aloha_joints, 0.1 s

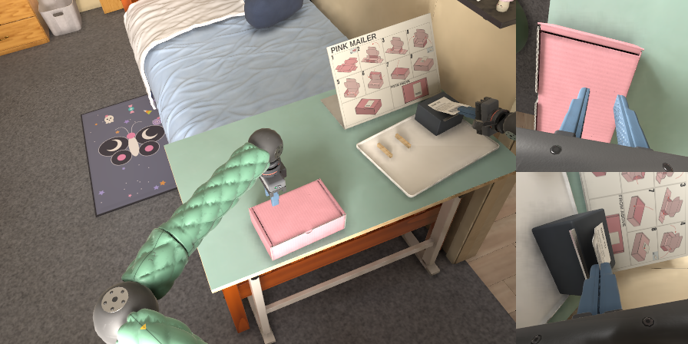R joints 39 65 -46 87 50 -17 -68, 935 -608 114, 92 13 -37, 37 5 93, 0. L joints 83 34 -87 91 84 -89 150, 847 110 152, 0 0 -100, 100 5 0, 31. Torso joints 753. Base. Camera 123 327 1129, 64 -17 -75, -36 -93 -10
[1.443, 0.589, -1.517, 1.588, 1.460, -1.548, 2.616, 0.28, 0.681, 1.140, -0.810, 1.513, 0.873, -0.301, -1.178, 0.00, 0.753, 0.000, 0.000, 0.000]

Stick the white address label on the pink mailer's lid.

[1.443, 0.589, -1.517, 1.587, 1.460, -1.548, 2.615, 0.28, 0.793, 1.148, -0.877, 1.516, 0.989, -0.412, -1.245, 0.00, 0.753, 0.000, 0.000, -0.001]
